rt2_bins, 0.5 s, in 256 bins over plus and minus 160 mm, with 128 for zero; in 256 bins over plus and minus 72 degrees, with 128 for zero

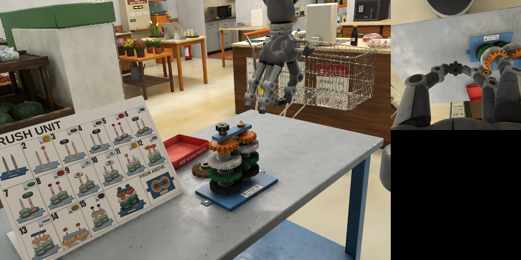R 495 114 1027, 0 0 -100, -4 100 0, 26, tips 0 -26 175, 30 95 176, 0 23 177, -30 95 176. Base. Camera -225 771 1306, 83 -43 -35, -49 -87 -9

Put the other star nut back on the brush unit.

0 128 208 135 128 128 230 236 128 128 128 128 128 128 128 128 128 128 128 128 128 128 128
